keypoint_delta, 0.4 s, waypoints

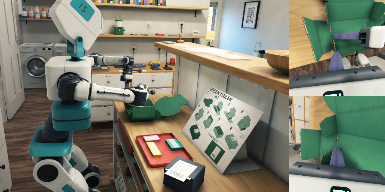R -38 583 1596, -14 73 67, 16 68 -71, 0. L -105 518 1603, -2 98 -22, 23 -21 -95, 0. Base. Camera 1400, 1 29 96, 100 -3 0

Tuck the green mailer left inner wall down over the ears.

R509449476500512488500510486 L512510504503500496501502505 B500500500
